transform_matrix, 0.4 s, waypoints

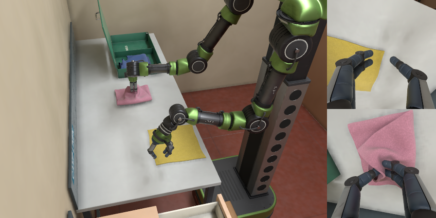R 586 -409 869, -1 -20 -98, 5 98 -20, 0, tips 0 -6 141, 12 9 144, -12 9 144. L 552 163 888, 5 1 -100, 98 17 5, 37, tips 0 28 146, 12 -27 147, -12 -27 147. Base. Camera 769 1068 1953, -19 -74 -65, -97 24 1
right matrix: -0.999 0.046 -0.012 0.586 0.047 0.979 -0.198 -0.409 0.003 -0.199 -0.980 0.869; gripper: 0.000; thumb: 0.000 -0.006 0.141; index: 0.012 0.009 0.144; middle: -0.012 0.009 0.144
left matrix: -0.167 0.985 0.050 0.552 0.986 0.167 0.007 0.163 -0.001 0.051 -0.999 0.888; gripper: 0.037; thumb: 0.000 0.028 0.146; index: 0.012 -0.027 0.147; middle: -0.012 -0.027 0.147
base: 0.000 0.000 0.000

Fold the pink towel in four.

right matrix: -0.999 0.047 -0.005 0.586 0.047 0.987 -0.151 -0.412 -0.002 -0.151 -0.989 0.848; thumb: 0.000 0.015 0.128; index: 0.012 -0.010 0.134; middle: -0.012 -0.010 0.135
left matrix: -0.167 0.985 0.050 0.552 0.986 0.167 0.006 0.163 -0.002 0.051 -0.999 0.888; middle: -0.012 -0.026 0.147
